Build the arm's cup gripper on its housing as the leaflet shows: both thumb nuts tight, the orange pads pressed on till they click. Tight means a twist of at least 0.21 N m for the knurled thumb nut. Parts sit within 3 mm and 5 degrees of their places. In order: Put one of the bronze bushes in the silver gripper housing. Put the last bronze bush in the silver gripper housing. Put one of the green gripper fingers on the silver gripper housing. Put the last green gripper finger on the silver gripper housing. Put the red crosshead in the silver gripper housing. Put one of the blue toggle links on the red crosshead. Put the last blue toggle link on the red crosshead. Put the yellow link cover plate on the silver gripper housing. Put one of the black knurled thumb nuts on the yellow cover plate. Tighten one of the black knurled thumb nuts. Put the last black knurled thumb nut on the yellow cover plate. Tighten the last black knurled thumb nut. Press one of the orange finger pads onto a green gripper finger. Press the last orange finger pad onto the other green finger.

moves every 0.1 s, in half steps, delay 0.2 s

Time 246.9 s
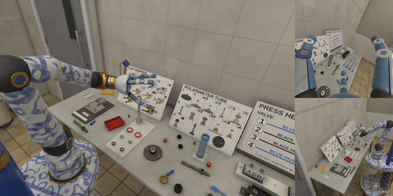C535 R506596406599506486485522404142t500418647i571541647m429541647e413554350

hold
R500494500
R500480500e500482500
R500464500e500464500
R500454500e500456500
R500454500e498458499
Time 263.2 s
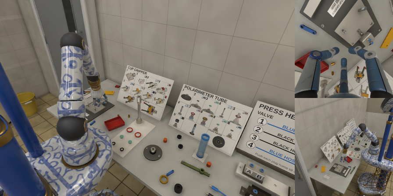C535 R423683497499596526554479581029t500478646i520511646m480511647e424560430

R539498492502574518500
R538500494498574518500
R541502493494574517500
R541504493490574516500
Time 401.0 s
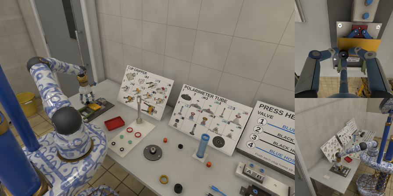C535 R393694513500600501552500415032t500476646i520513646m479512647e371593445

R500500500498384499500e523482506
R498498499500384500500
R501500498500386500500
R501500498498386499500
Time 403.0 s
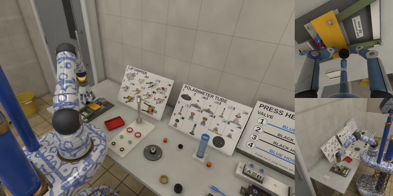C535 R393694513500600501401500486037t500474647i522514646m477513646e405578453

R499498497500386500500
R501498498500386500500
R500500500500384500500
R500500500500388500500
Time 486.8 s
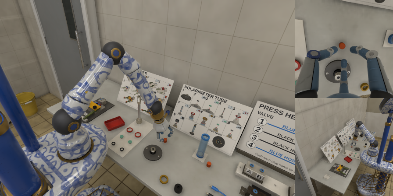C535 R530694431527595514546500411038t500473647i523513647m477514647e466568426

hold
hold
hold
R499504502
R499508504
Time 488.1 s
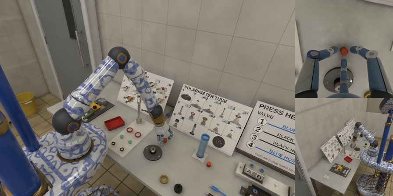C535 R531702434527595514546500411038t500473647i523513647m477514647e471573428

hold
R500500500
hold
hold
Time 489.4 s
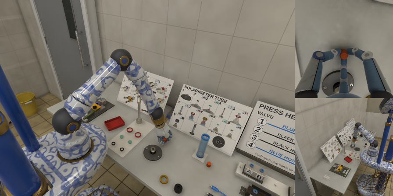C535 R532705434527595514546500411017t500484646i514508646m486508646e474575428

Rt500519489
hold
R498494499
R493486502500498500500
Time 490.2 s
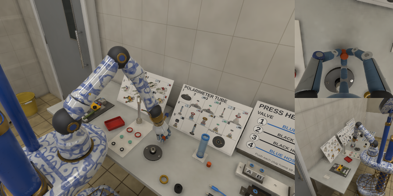C535 R528699436528595515550499413015t500485645i513508645m486508646e468569427

R408432538498478499500
R403434540497478501500
R400438543499476504500
R397440544499476504500
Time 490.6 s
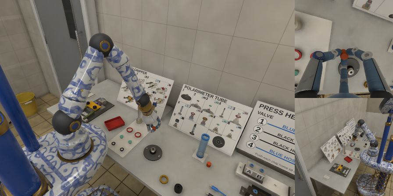C535 R512686442527595517561497421015t500485645i513508645m486508646e455559424

R396444544499474504500
R392450547499474504500
R394460549499472504500
R390468553499470504500
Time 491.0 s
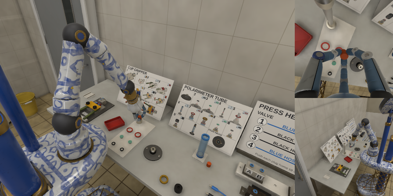C535 R486672453521595522576498435015t500485645i513508645m486508646e429547417

R388476554501470504500
R388486554501468504500
R390498554501466504500
R388508558501464503500
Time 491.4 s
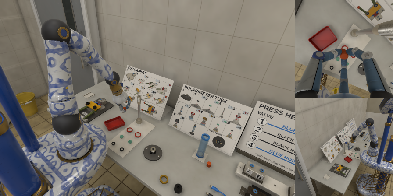C535 R462667464514596526589499454015t500485645i513507645m486508646e418544410

R387518556501464503500
R388524554501464503500
R388526552502462501500e469516534
R387528551502462501500e467518535
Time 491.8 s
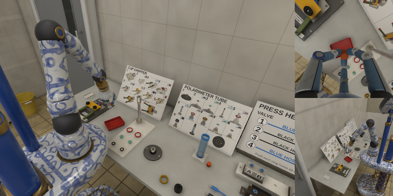C535 R441670475507596528597500475015t500485645i513507645m486508646e414545412

R384528546502464501500e471520534
R384528542503466503500e472522532
R380528538501466503500e463526532
R380528534497468501500e451530531
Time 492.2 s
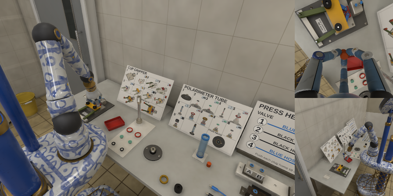C535 R413677486499595530600500505015t500485645i513507645m486508646e404550421

R379530532491470501500e437538529
R382532528487470500500e429546528
R396536525486472497500
R415540519489478496500
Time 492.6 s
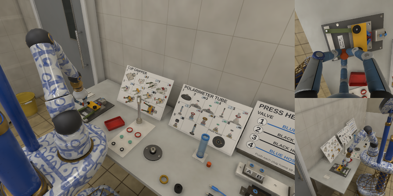C535 R387683492493597523596500527015t500485645i513507645m486508646e390559427

R445536512492486497500i474486482m526484481
R470528506496492499500
R489516502
R498508499
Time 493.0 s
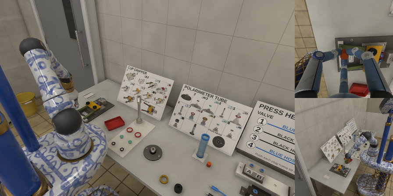C535 R374691495494599515592499538015t500485645i513508645m486508646e380568432

R500502500
hold
hold
hold
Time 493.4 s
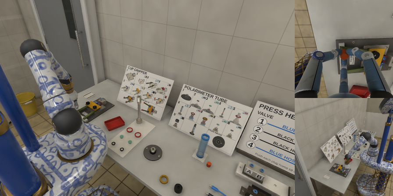C535 R374692495494599516592500539015t500485645i513507645m486508646e380568433

hold
R501500498499500497500
R499502497499500496500
R497506497500500494500i473487481
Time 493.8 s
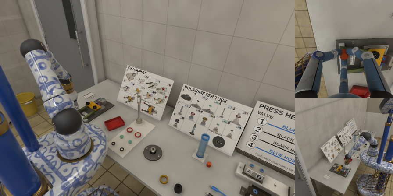C535 R374692495494599516592500539015t500485645i513508646m486508646e380568433

R496508499498500493500
R498510499498500493500
R499514497
R501512498501500498500
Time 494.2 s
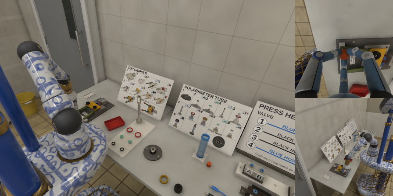C535 R373694495499599514592495539015t500485645i513508646m486508646e376571432

R500512500
R500508500
R500504500
hold
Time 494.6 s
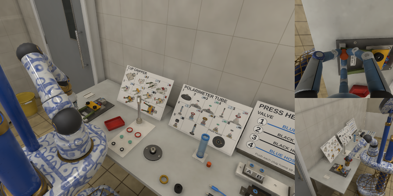C535 R373696494500599515592494539015t500485645i513508646m486508646e375573432

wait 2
R501502498
R501506498
R500510500
R500512500
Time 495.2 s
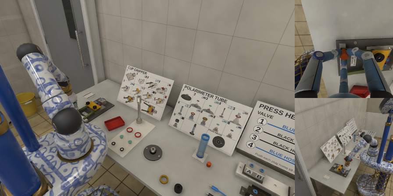C535 R373697494500599515592494539015t500485645i513508646m486508646e375573433

R500514500
R500516500
R502518501
Rt500517491i473485481m527485481
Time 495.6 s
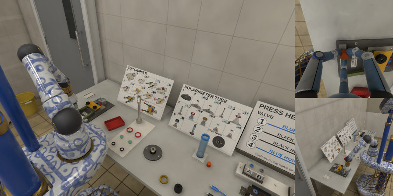C535 R373698494500599515592494538015t500486644i513508646m486509646e375574434

R500516500t500518490i474484481m526484481
R500516500
hold
hold
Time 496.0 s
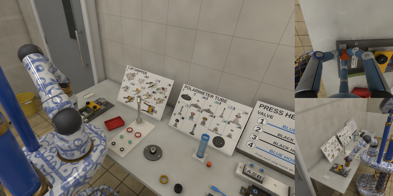C535 R373699494500599515592494538015t500486644i513508645m486509645e375574434

R500514500
R502512501
R503506499
R503502499
R503496499
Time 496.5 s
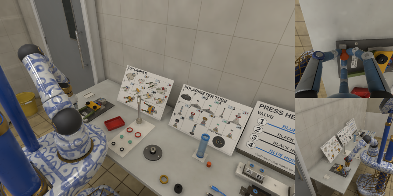C535 R373699494500599515592495538015t500485644i513508646m486509645e375574434

R503492499
R502492501
R500492500
hold
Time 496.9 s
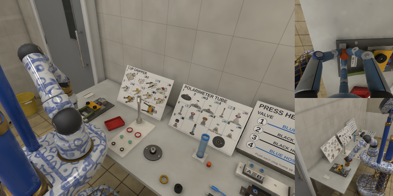C535 R373698494500599514592495539015t500485645i514507646m486508645e375573433

hold
R500498500t500515492i479489487m520488487
R500502500t500505498i492496497m507496497
Rt500499500i501500500m500501500
R501502498t500499500i501500500m499501500
Rt500498499i501501499m499501499
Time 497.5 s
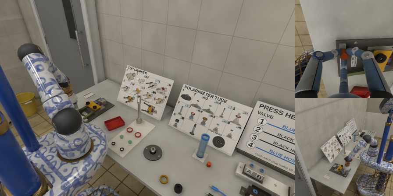C535 R373698494500599515592494539016t500485645i514507646m486509646e375573433

Ri501501499m498500499
Rt500494500i506504500m495502500
Rt500492501i508505500m493503501
hold
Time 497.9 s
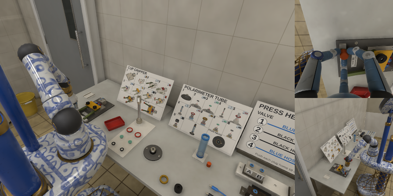C535 R373698494500599515592494539021t500482645i516509646m484510645e375573433

Rt500496501i503502500
R500496500t500498501
R501492498
R501482498
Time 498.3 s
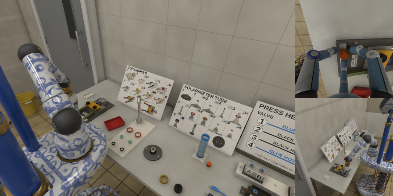C535 R373698494500599515592494539036t500474646i523513646m478513646e375573433

R501470496
R508458494500498500500
R524444493502494501500
R546436495501490503500
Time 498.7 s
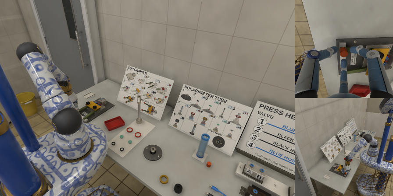C535 R374694494500599515592494539037t500473647i523513646m477513646e375571431

R569434497503488503500
R589436493504486501500
R601444485503484499500
R608456476501484496500
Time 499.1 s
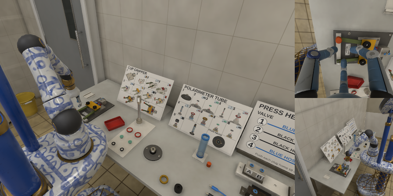C535 R383681493497599517589495544037t500473647i523513646m477513646e385561426

R610466465500484494500
R611474454499486491500
R610482447497486490500e545476469
R609488443497486490500e542480470
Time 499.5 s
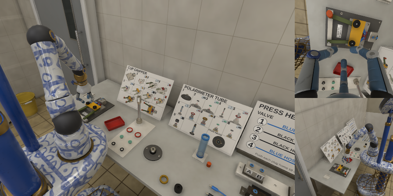C535 R405671488497598519583492555037t500473647i523513646m477513646e401551420

R608490440497486490500
R607490438495484490500
R607492436495484490500
R607494436495486490500
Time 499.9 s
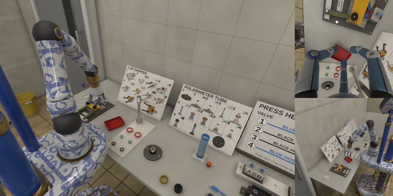C535 R432668474501598518575487565037t500473647i523513646m477513646e414545411

R605496435495486490500
R605498435493486489500
R605498435493486489500
R606498433493486489500
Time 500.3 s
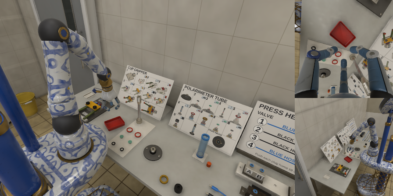C535 R455666460506599516566484573037t500473647i523513646m477513646e422543406

R607498432493486491500
R607500432493486491500
R606500433493486491500e529508519
R605500431493486491500
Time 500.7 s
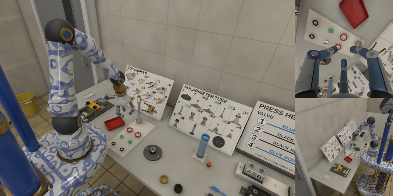C535 R474666448510599513558484580037t500473647i523513646m477513646e427543405

R605502431493486491500
R607502432492486493500
R607502432490486492500
R605502431490486492500
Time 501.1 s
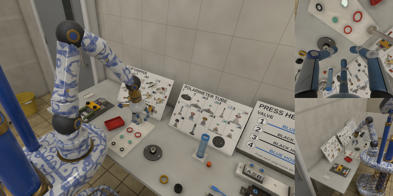C535 R497665433514598510548484586037t500473647i523513646m477513646e436545407

R605504431492484493500
R607504432494484494500
R606506433494484494500e571534504
R606506433492484493500
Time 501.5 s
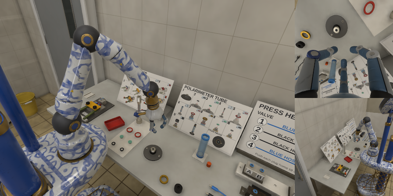C535 R522666416517598506536488593037t500473647i523513646m477513646e453551409

R605508435492484493500
R605510435493484495500
R607514436493482495500
R609518439494480494500
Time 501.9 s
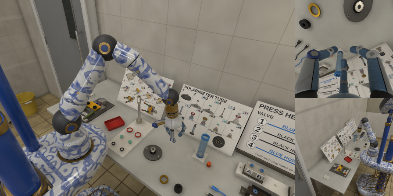C535 R542667404520598503525492596037t500473647i523513646m477513646e465557409

R607524442499478491500
R600538450503474491500
R591556464510470489500e569572442
R576572484515466488500
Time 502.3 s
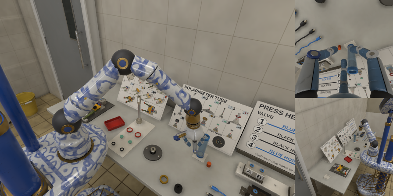C535 R565671391522598503511495599037t500473647i523513646m477513646e482569402

R557582501517464487500
R541578510515470488500
R525560513512480491500
R513540511508488494500
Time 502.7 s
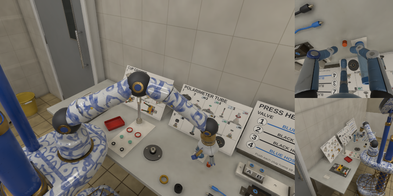C535 R581685386526595517486486598037t500473647i523513646m477513646e495585389

R506520506
hold
R501502503
hold
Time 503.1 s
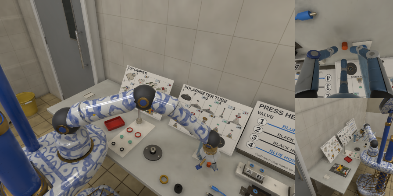C535 R585694388527593525475482595037t500473647i523513646m477513646e499594383

hold
hold
hold
hold
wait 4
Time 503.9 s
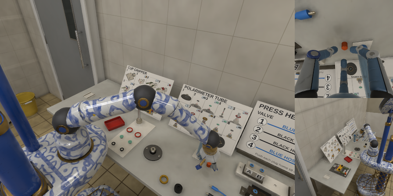C535 R585694388527593525475481595037t500473647i523513646m477513646e499594383

R499502502
R501508504
R504516508
R506520508
R507526509
R507530509
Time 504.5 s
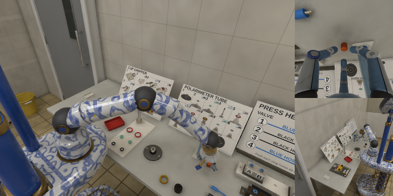C535 R586697390527593525475481595037t500473647i523513646m477513646e500596384

R507528509
R506524506
R505516504
R503510503
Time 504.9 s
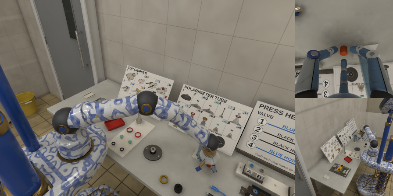C535 R587702391527593525475481595037t500473647i523513646m477513646e502601384

hold
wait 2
R500500500t500505500i496498500m504498500
R500502500t500511500i491495500m509495500
R502502501t500512500i490495500m510494500
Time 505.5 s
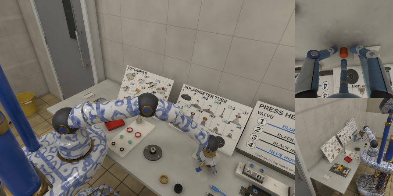C535 R588704392527593525475481595037t500473647i523513646m477513646e502603384

R502502501t500505500i495497500m505497500
Rt500507497i491495496m509495496
Rt500515492i481489489m519489488
Rt500522486i473484480m528484479
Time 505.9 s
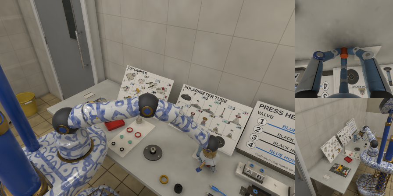C535 R588704392527593525475481595020t500483647i516509647m484509647e502604385

Rt500521487m526485481
hold
Rt500520489i475485482m524486483
hold
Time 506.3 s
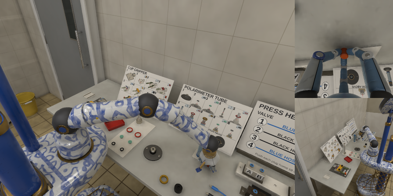C535 R588705392527593525475481595015t500485645i514508645m487508645e502604385

R498494499
R497484497499502497500
R494462487497510497500
R493438478492518497500
R485416469487528495500
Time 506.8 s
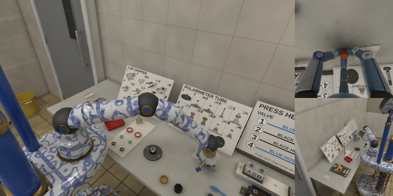C535 R588702391529593524476482596015t500485645i514508645m487507645e501599385

R476402466484536492500
R458400475486534493500e441404558
R440408490487526495500
R421422514489510500500
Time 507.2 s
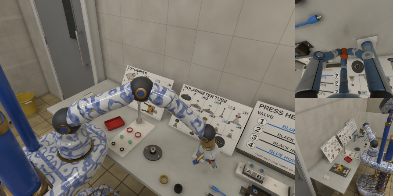C535 R584684385537592509497491600015t500485645i514508645m487507645e492580393

R405436534490492503500
R398448549492478506500
R395456556492470506500
R393462562491466507500
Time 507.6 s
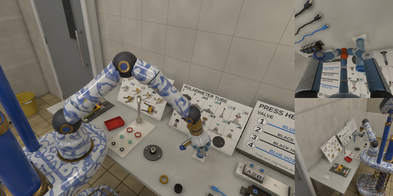C535 R566669388539592502500498600015t500485645i514508645m487507645e475562400

R393466564491462507500i475484481m524487484
R394470567491460507500
R394472567492458506500e416460498
R393474568492456506500
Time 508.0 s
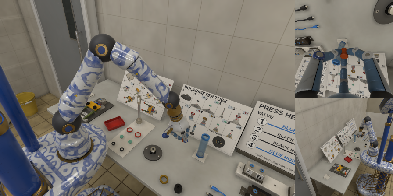C535 R546661400536593505478504597015t500485645i514508645m487507645e461552400

R393474570492456506500
R395476569492456504500
R395476569494454504500
R394478571494452504500
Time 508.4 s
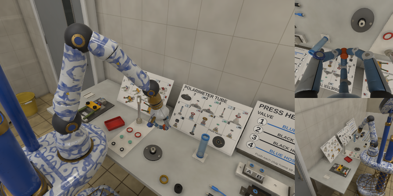C535 R520655416531595510446509583015t500485645i514508645m487508645e438543396

R394478571494452504500
R394480571495452502500
R394480571497452503500
R393482570497452503500
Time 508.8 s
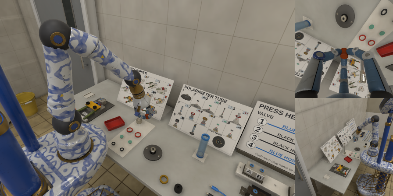C535 R498650431526595515421512560015t500485645i514508645m487508645e426540387

R393484570499454504500
R393488570499454502500
R391490568499454502500
R389492567501454503500
